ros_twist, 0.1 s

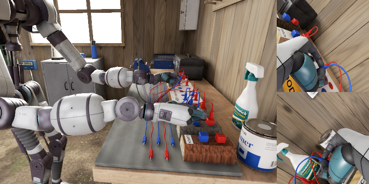R 906 -324 116, 78 60 -18, 61 -79 1, 0, tips 24 48 133, 27 72 137, 9 56 79. L 909 126 96, 87 -46 -19, -47 -88 0, 0, tips 25 -47 133, 27 -71 137, 9 -56 78. Base. Camera 741 -882 377, -9 94 -33, 100 9 0

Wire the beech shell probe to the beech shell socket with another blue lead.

right_twist: {linear: {x: -0.009, y: -0.020, z: 0.002}, angular: {x: -0.02, y: 0.04, z: 0.02}}
right_gripper: {position: 0.000}
right_thumb: {thumb_x: 0.000, thumb_y: 0.000, thumb_z: 0.000}
right_index: {index_x: 0.000, index_y: 0.000, index_z: 0.000}
right_middle: {middle_x: 0.000, middle_y: 0.000, middle_z: 0.000}
left_twist: {linear: {x: -0.010, y: 0.013, z: -0.004}, angular: {x: 0.10, y: 0.25, z: -0.01}}
left_gripper: {position: 0.000}
left_thumb: {thumb_x: 0.000, thumb_y: 0.000, thumb_z: 0.000}
left_index: {index_x: 0.000, index_y: 0.000, index_z: 0.000}
left_middle: {middle_x: 0.000, middle_y: 0.000, middle_z: 0.000}
cmd_vel: {linear: {x: 0.000, y: 0.000}, angular: {z: 0.00}}
